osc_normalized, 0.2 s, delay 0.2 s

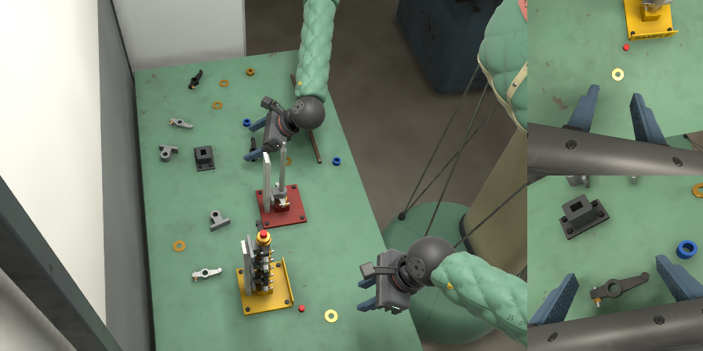R 700 -206 800, 69 -23 -68, -32 -95 0, 98. L 566 348 941, 40 -15 -90, -34 -94 0, 40. Base. Camera 856 728 1981, -12 -56 -82, -98 20 0

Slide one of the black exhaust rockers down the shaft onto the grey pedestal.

[0.000, 0.000, 0.000, 0.000, 0.000, 0.000, -0.77, 0.000, 0.000, 0.000, 0.000, 0.000, 0.000, 0.28, 0.000, 0.000, 0.000]
